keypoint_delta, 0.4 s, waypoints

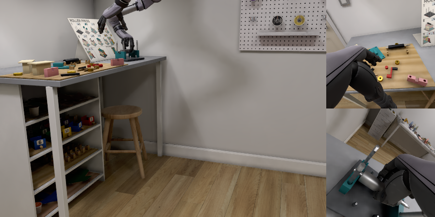R -234 135 2122, -1 100 -1, 84 0 -55, 23, tips 14 29 124, 22 67 125, 5 67 125, -12 43 56, -28 40 51. L -242 -5 1610, 5 91 42, 100 -3 -6, 96, tips 15 12 123, 26 -105 124, 5 -106 125, -16 -106 122, -40 -102 103. Base. Camera 998, 0 24 97, 100 1 0

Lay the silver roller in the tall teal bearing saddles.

R500504500512500491487500508t504533486i499483494m500481491r500500500l500500500 L500500500 B500500500
